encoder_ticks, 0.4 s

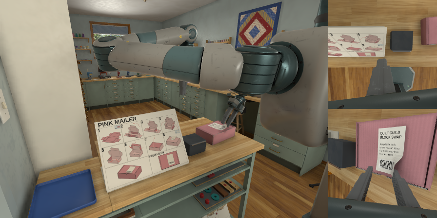R joints 49 46 -59 102 -90 72 37, 560 -152 110, -6 57 -82, 10 -81 -58, 46. L joints 97 50 -75 132 -78 102 98, 458 228 376, 10 0 -99, 25 -97 2, 0. Torso joints 813. Base. Camera -245 599 544, 89 -34 -30, -37 -93 -1
2603,2567,1380,3204,1026,2866,2466,46,3153,2622,1200,3553,1158,3206,3163,0,813,0,0,2048

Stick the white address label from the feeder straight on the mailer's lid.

2724,2470,1235,3257,806,3067,2650,46,3154,2622,1200,3554,1158,3206,3163,0,813,0,0,2048
